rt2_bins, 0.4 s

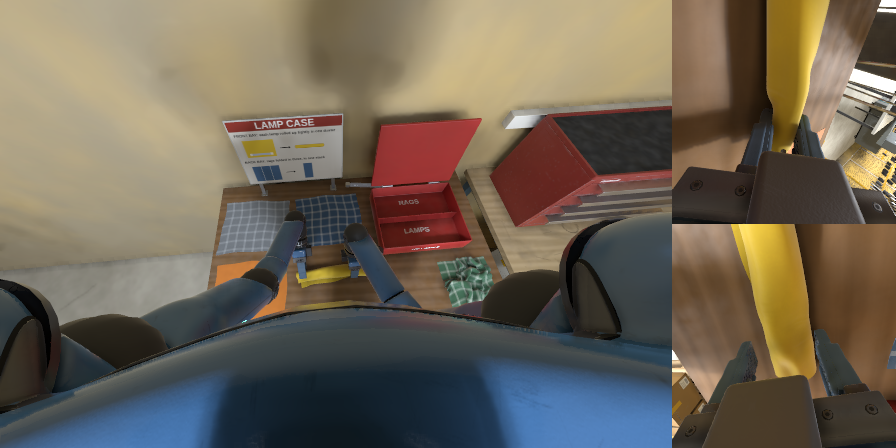R 339 -98 53, -18 0 -98, 98 0 -18, 64. L 338 101 31, -70 -1 -71, -71 0 70, 25. Base. Head -6 63. Camera 93 -6 920, 45 -5 -89, -10 -99 0

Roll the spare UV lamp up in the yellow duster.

0 133 128 126 128 187 128 83 128 128 128 128 128 128 209 128 128 128 128 128
